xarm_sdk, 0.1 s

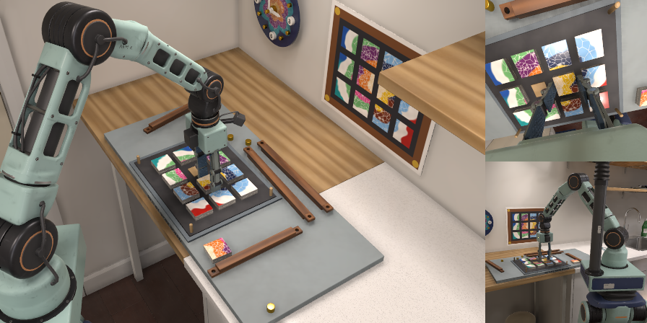R 384 356 51, 0 0 -100, 42 -91 0, 51. Base. Camera 324 -676 1000, 11 75 -65, 99 -14 0
arm.set_servo_cartesian([384.3, 355.9, 51.2, 179.9, -0.1, 24.5])
arm.set_gripper_position(316)
base.move(0.0, 0.0, 0.0)

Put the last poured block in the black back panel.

arm.set_servo_cartesian([384.3, 355.9, 58.2, 180.0, -0.1, 24.5])
